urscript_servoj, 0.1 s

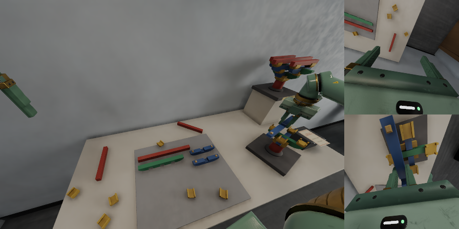R joints 98 94 -92 66 -123 109 20, 309 -709 215, 0 3 -100, -99 -13 0, 19. L joints 141 41 -115 90 163 -119 84, 470 249 440, 0 0 -100, 0 100 0, 110. Torso joints 350. Base. Head -23 38. Camera 141 -34 599, 73 -31 -62, -39 -92 0
servoj([1.7021, 1.6377, -1.6101, 1.1558, -2.1548, 1.9039, 0.3413]) # right
rq_move(211) # right
servoj([2.4680, 0.7171, -2.0146, 1.5725, 2.8469, -2.0818, 1.4657]) # left
rq_move(0) # left
set_torso([0.350])
set_base([0.000, 0.000, 0.0000])
set_head([-0.4002, 0.6622])

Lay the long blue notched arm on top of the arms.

servoj([1.6682, 1.5584, -1.6092, 0.9072, -2.1272, 1.8735, 0.1731]) # right
rq_move(254) # right
